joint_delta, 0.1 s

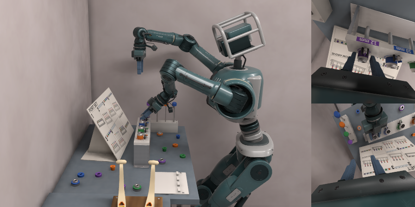R joints 127 18 -113 58 -55 101 -143, 539 -142 1140, -1 0 -100, 0 100 0, 45. L joints 113 -7 -123 96 -115 70 -59, 505 -55 904, 70 10 -71, -14 99 -1, 42. Torso joints 335. Base. Camera 189 1678 1525, 14 -95 -29, -99 -15 2

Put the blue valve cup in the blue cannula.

L535534532512549503449500 B500500500
